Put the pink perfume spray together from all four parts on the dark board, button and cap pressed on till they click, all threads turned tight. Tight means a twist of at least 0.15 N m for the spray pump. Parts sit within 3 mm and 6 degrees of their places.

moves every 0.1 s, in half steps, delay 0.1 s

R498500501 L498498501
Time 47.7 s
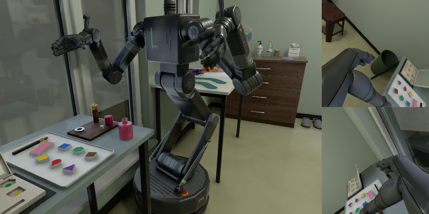C519 R402515491531535412406495466096t515488623i521606624m504606625r487607622l472604602e422563589 L527516422413544479465473590096t515512623i521394624m504394625r487393622l472396602e594554482

B500503500
B499510500
B498521500
B497532500
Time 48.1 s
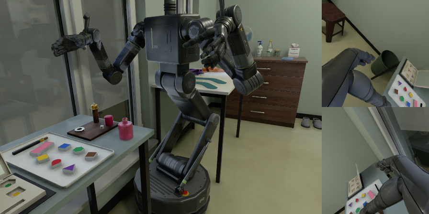C519 R403515490531535412406496466096t515488623i521606624m504606625r487607622l472604602e424563588 L527516421413544479465474590096t515512623i521394624m504394625r487393622l472396602e595554482

B497542500
B496551500
B495556499
B495560499
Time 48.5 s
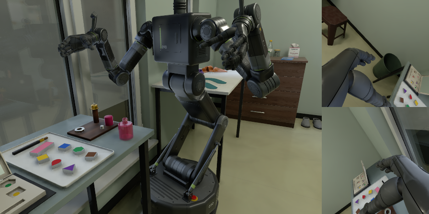C519 R417515478531535412406495466096t515488623i521606624m504606625r487607622l472604602e435563577 L541516409413544479465473590096t515512623i521394624m504394625r487393622l472396602e607554471

B495563500
R498498501 B495563500
B495562500
B495558499
